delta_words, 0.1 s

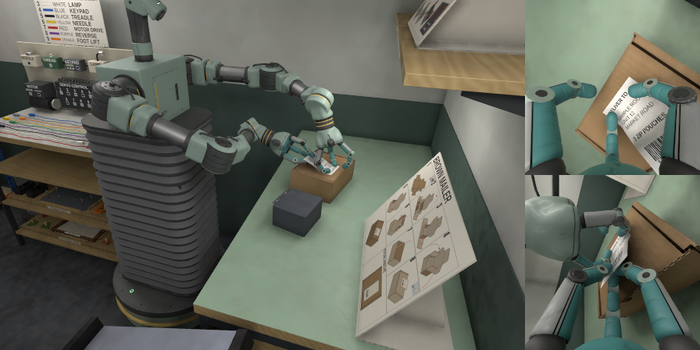R 174 536 1084, 89 26 -38, -21 96 16, 0, tips 0 -8 147, 6 5 146, -6 5 146. L 259 555 1027, 30 93 -22, -86 16 -48, 48, tips 0 32 133, 28 -16 133, -27 -16 132. Base. Camera 645, 0 49 87, 100 -1 0

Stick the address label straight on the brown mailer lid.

R right 0 open 2t500497500i502501500m498501500 L down 3 tipaway 0 open 1t500500501i500500500m498501502 B500500500
